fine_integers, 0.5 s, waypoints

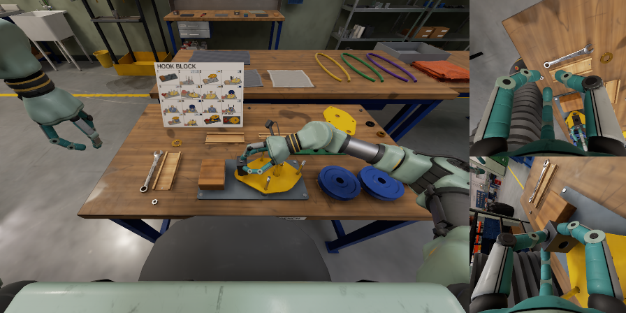R 442 -34 942, 0 88 -48, 0 -48 -88, 29, tips 0 -12 141, 26 10 145, -26 10 146. L 416 408 1054, 0 0 -100, 99 17 0, 28, tips 0 22 146, 19 -11 147, -19 -11 146. Base. Head 0 50. Camera 103 1 1366, 64 0 -77, 0 -100 0
44205,-3412,94153,-20745,24,31,2924,0,-1161,14130,2638,1019,14537,-2612,1000,14561,41557,40828,105433,20244,24020,-60,2786,0,2214,14644,1899,-1118,14679,-1851,-1113,14639,0,0,0,17,8710

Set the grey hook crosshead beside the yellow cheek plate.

44253,-2890,93191,-20894,84,123,1394,0,-949,14028,-2148,-123,11034,2193,-221,11058,41531,40847,105440,20250,24025,-41,2755,0,2224,14644,1884,-1121,14683,-1894,-1037,14648,-2,4,0,9,8710
